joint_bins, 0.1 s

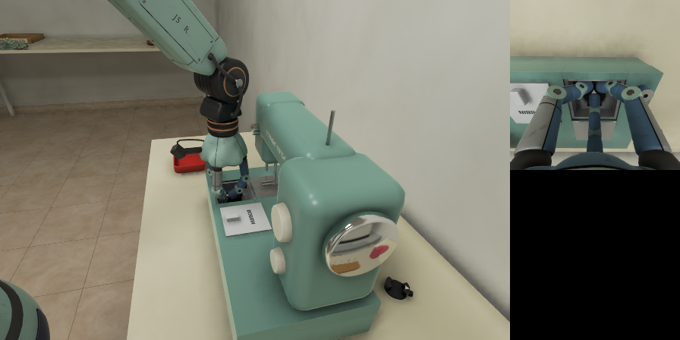R joints -22 16 110 -6 44 -31, 396 168 68, 0 0 -100, 54 84 0, 8, tips 0 -12 146, 9 6 146, -12 6 146. Torso joints 158. Base. Camera 293 -342 447, 27 81 -52, 95 -30 2

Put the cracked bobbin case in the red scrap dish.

128 125 127 128 132 128 0 128 128 128 128 128 128 128 128 128 128 128 128 128
